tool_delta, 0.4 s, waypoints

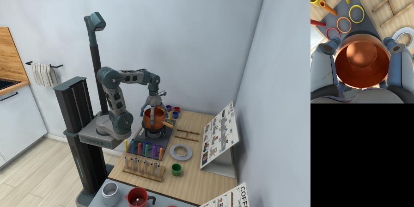R -6 642 970, 3 100 -2, -14 -2 -99, 158, tips 0 -89 157, 88 0 158, 0 88 158, -89 0 158. Base. Camera 1671, 0 49 87, 100 0 0

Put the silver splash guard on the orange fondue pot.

R500500494500500500502t500497500i503500500m500502500r498500500 B500500500
